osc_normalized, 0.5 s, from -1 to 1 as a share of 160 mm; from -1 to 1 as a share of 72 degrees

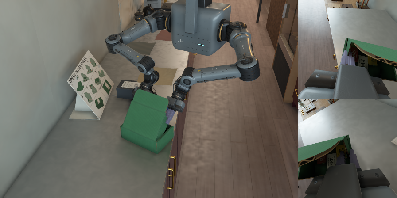R 558 -97 129, 77 -4 -63, -8 -100 -4, 18. L 567 110 135, 80 -2 -61, 0 -100 3, 2. Base. Camera 1597 727 1063, -68 -48 -55, -55 83 -4

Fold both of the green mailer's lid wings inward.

[-0.053, -0.014, 0.059, 0.025, 0.000, 0.054, 0.62, 0.000, 0.000, 0.000, 0.000, 0.000, 0.000, 1.00, 0.000, 0.000, 0.000]
